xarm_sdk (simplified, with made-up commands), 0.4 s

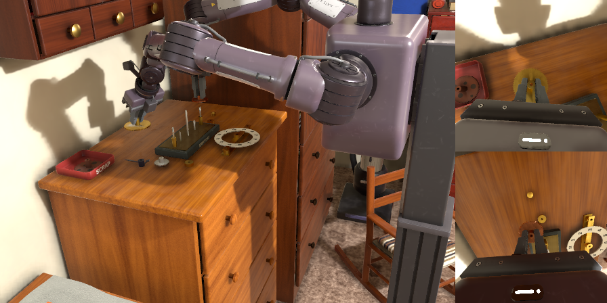R 635 -194 104, 0 0 -100, -100 1 0, 13. L 720 39 89, 52 -16 -84, -30 -95 0, 15. Base. Camera -125 1020 574, 43 -79 -43, -89 -46 -4
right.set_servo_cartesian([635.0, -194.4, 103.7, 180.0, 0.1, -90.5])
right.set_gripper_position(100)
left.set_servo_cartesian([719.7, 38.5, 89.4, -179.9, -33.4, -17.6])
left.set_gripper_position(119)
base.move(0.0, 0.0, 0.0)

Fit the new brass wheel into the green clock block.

right.set_servo_cartesian([635.2, -194.5, 103.7, 180.0, 0.1, -90.5])
right.set_gripper_position(0)
left.set_servo_cartesian([644.9, -2.8, 138.3, -179.9, -33.2, -17.6])
left.set_gripper_position(4)
base.move(0.0, 0.1, 0.0)
